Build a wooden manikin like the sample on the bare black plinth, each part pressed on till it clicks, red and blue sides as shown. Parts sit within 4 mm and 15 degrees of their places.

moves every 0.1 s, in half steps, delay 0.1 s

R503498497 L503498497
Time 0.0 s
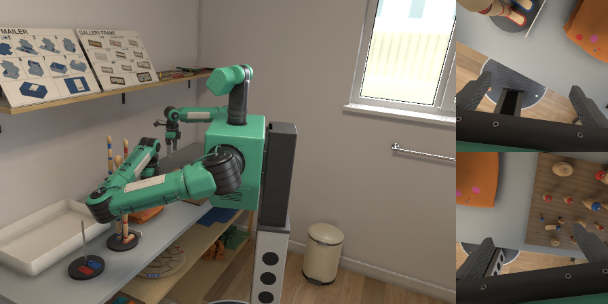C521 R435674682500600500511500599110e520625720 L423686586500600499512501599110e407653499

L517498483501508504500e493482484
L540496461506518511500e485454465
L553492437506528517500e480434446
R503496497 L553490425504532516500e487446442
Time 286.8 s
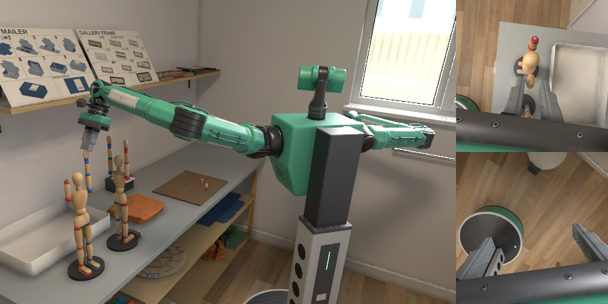C521 R679674713501600500596500529110e748625651 L380618537479591465414500550021e471583511

L579484483520490489500
L595526479524496487500
L600550490525506486500
L602556512523516486507
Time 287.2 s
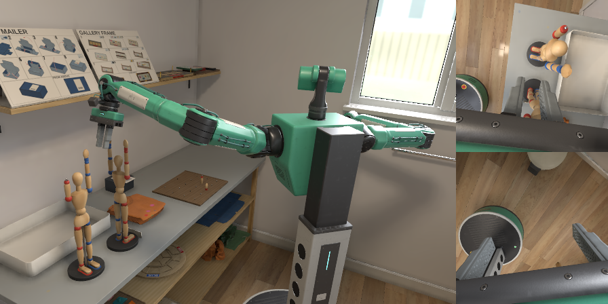C521 R679674713500600500596500529110e748625651 L394616535486596475411500546021e480584504

L596550537518528487500
L590540554514534489500
L585536568511536489500
L578534578509536492500e506532489
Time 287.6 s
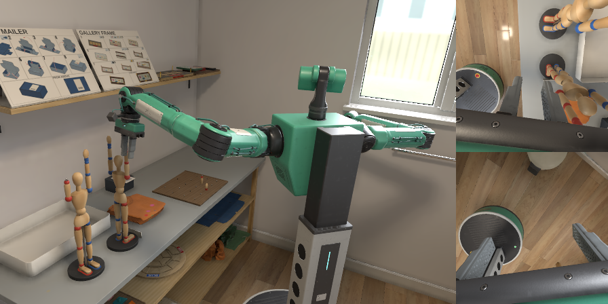C521 R679674713500600500596500529110e748625651 L416627543492599491423500563028e491592493

L572534586506536492500e493528496
L566536592504534493500e482520504
L561536595504530496500e470516513
L556536599504526496500e459514518
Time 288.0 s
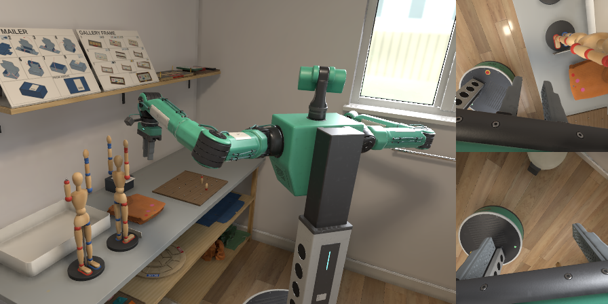C521 R679674713500600500596500529110e748625651 L429633558495600495438500579028e491597492

L552536598503524497500e450508527
L548538599501522499500e442506535
L545538599501518499500e433508544
L544538601501516499500
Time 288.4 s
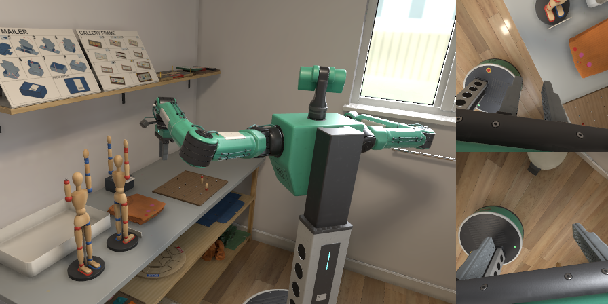C521 R679674713501600500596500529110e748625651 L441642582495600497455500589028e481599498

L539540599500514500500
L538540601501512501500
L536540602501510501500
L534540599501510501500e419528592
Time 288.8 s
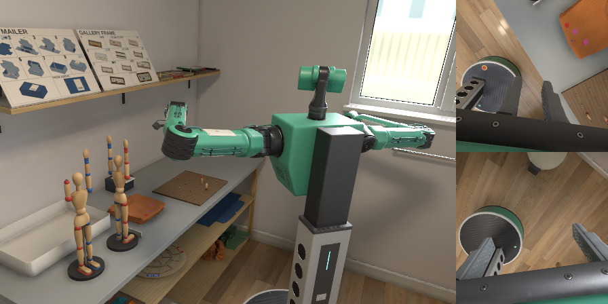C521 R679674713501600500596500529110e748625651 L449651603495600498464500593028e464600511

L531542599500508503500e419540603
L531542599500506503500
L529542601500506503500
L529544601501504504500
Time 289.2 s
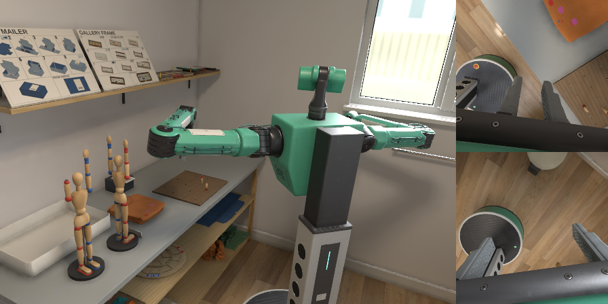C521 R679674713501600500596500529110e748625651 L455660625493600497469501595028e448607532

L529544601501504504500
L527544600
L525544602499502504500
L525546599500502506500
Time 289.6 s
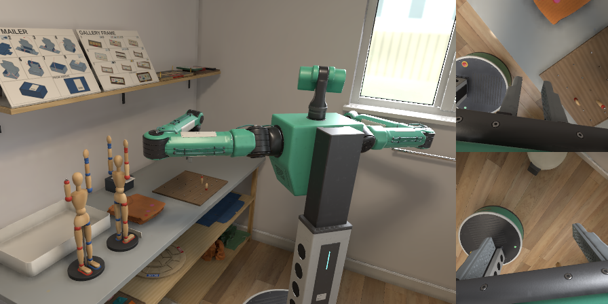C521 R679674713501600500596500529110e748625651 L460669647490599497471500596028e437619558

L525546599500502506500
L524546598500500506500e504552615
L522546596500500506500
L521546598500500506500
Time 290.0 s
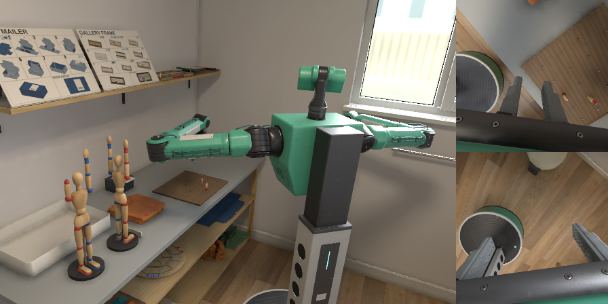C521 R679674713501600500596500529110e748624651 L465678665487599495472501596028e436632583

L521548598500500506500
L519550599500500506500
L518550598500498506500
L517550596500498506500e541528595
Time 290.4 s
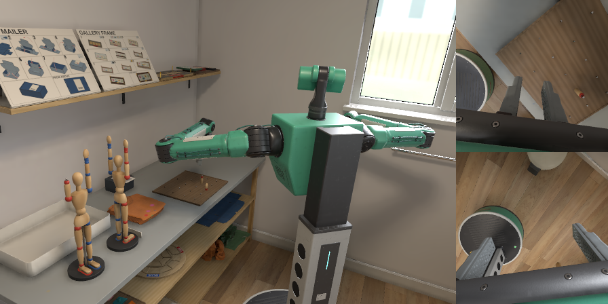C521 R679674713501600500596500529110e748624651 L470690690483598494471501596028e441642605

L517552596500498506500e545522593
L515554595500498506500
L514556593500498506500
L512556592500498506500
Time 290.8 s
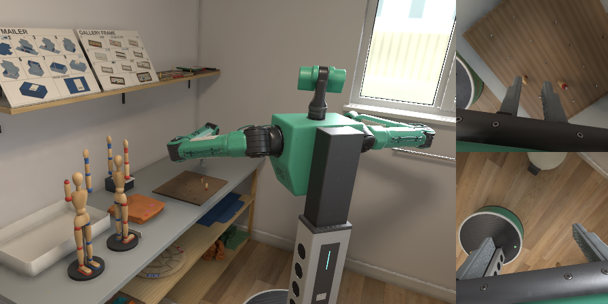C521 R679674713500600500596500529110e748624651 L474702710479598492469501595028e451648625

L510560589501498504500
L507562581501498504500
L501560558501498504500
L496550535501500504500
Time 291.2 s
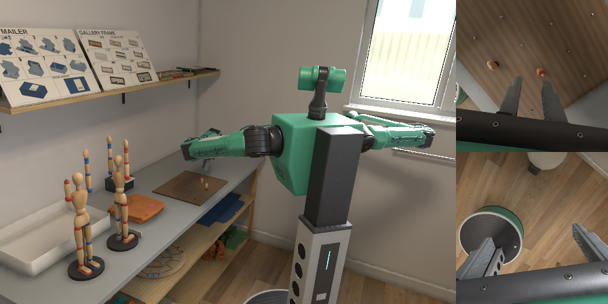C521 R679674713500600500596500529110e748624651 L476715729477597491467501594028e465653642

L493528516
hold
L494500497
hold
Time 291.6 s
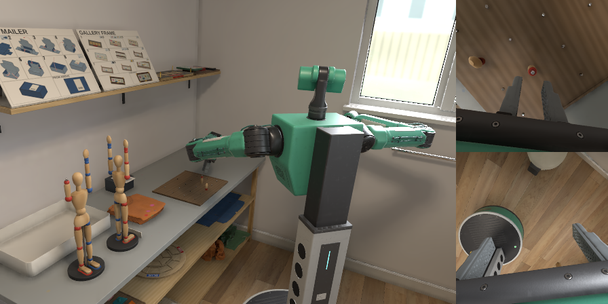C521 R679674713500600500596500529110e748624651 L476720732475596491467500595028e470655647

hold
hold
hold
L496498496
hold
